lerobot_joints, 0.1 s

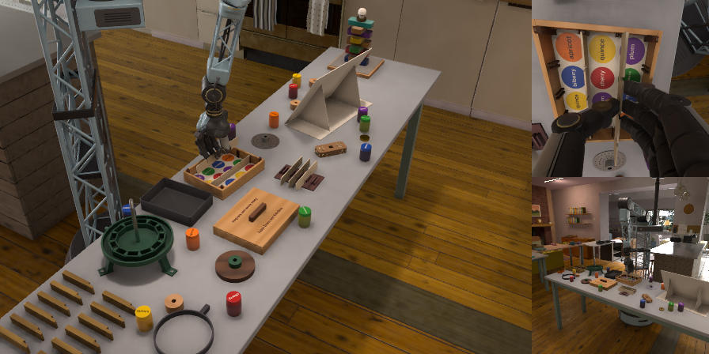R joints 40 73 -1 122 -33 -12 -139, 367 -235 97, -1 13 -99, -66 74 10, 0, tips 0 -11 175, 30 10 178, 0 9 178, -30 8 178. Torso joints 861. Base. Camera 184 -1881 1194, 18 79 -59, 98 -21 1
{"j1.pos": 39.7, "j2.pos": 72.7, "j3.pos": -1.2, "j4.pos": 122.4, "j5.pos": -33.0, "j6.pos": -11.6, "j7.pos": -139.4, "grip.pos": 0, "thumb_x.pos": 0.0, "thumb_y.pos": -11.4, "thumb_z.pos": 175.5, "index_x.pos": 30.3, "index_y.pos": 9.7, "index_z.pos": 177.9, "middle_x.pos": 0.0, "middle_y.pos": 9.2, "middle_z.pos": 177.5, "ring_x.pos": -30.3, "ring_y.pos": 8.2, "ring_z.pos": 178.0, "t1.pos": 861.2, "forward.pos": 0.0, "left.pos": 0.0, "turn_left.pos": 0.0}

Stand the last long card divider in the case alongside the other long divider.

{"j1.pos": 40.8, "j2.pos": 73.0, "j3.pos": -0.4, "j4.pos": 121.5, "j5.pos": -34.0, "j6.pos": -10.2, "j7.pos": -139.6, "grip.pos": 0, "thumb_x.pos": 0.0, "thumb_y.pos": 8.3, "thumb_z.pos": 165.8, "index_x.pos": 30.3, "index_y.pos": -0.2, "index_z.pos": 173.9, "middle_x.pos": 0.0, "middle_y.pos": 0.6, "middle_z.pos": 173.9, "ring_x.pos": -30.3, "ring_y.pos": -2.5, "ring_z.pos": 173.2, "t1.pos": 861.1, "forward.pos": 0.1, "left.pos": 0.0, "turn_left.pos": 0.0}
